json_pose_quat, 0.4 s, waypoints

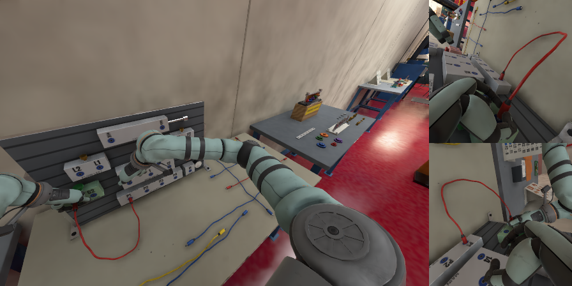R 548 -59 230, 58 -14 -80, 0 99 -17, 12, tips 15 22 90, 14 57 91, 5 36 62. L 602 131 159, 36 14 -92, 6 98 17, 6, tips 18 -26 91, 16 -51 92, 5 -37 53. Base. Head -38 31. Camera 108 -55 636, 63 -52 -57, -61 -79 5
{"right": {"position": [0.548, -0.059, 0.230], "rotation": [0.302, -0.024, 0.949, -0.082], "gripper": 0.012, "thumb": [0.015, 0.022, 0.090], "index": [0.014, 0.057, 0.091], "middle": [0.005, 0.036, 0.062]}, "left": {"position": [0.602, 0.131, 0.159], "rotation": [0.180, 0.048, 0.979, 0.079], "gripper": 0.006, "thumb": [0.018, -0.026, 0.091], "index": [0.016, -0.051, 0.092], "middle": [0.005, -0.037, 0.053]}, "base": [0.000, 0.000, 0.000], "head": [-0.656, 0.541]}

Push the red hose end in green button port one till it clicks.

{"right": {"position": [0.547, -0.058, 0.231], "thumb": [0.015, 0.023, 0.090], "index": [0.014, 0.056, 0.091]}, "left": {"position": [0.583, 0.132, 0.159], "rotation": [0.299, -0.002, 0.954, -0.017], "gripper": 0.011, "thumb": [0.015, -0.023, 0.091], "index": [0.015, -0.056, 0.092], "middle": [0.005, -0.037, 0.061]}}
